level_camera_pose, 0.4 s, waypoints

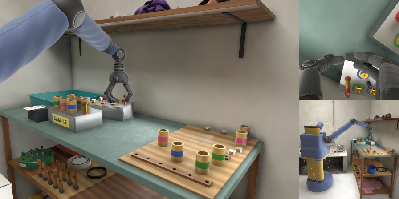R -166 248 1180, 0 100 1, -98 0 18, 25, tips 0 -25 159, 15 23 160, -15 23 160. Base. Camera 372, 0 19 98, 100 -2 0
R458562545500600501402500518025t500500500i500500500m500500500 B500500500

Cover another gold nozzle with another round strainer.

R488564521500600500403500523025
